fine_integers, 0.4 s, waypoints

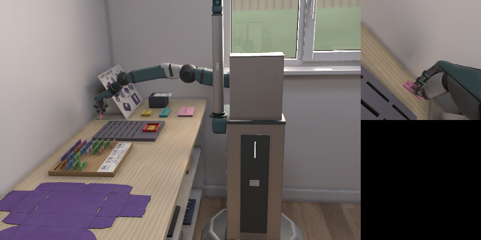R 115 832 94, 9 16 -98, -2 99 16, 0, tips 15 40 124, 24 53 126, 6 54 125. Base. Camera -1859 86 698, 94 14 -31, 14 -99 -4
11494,83198,9420,-206,30431,2458,0,1507,3957,12416,2406,5341,12560,636,5428,12503,0,0,0

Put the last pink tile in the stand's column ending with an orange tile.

11499,83216,9453,-165,30431,2394,0,1560,4570,12213,2314,4988,12440,612,5203,12386,-1944,0,-1
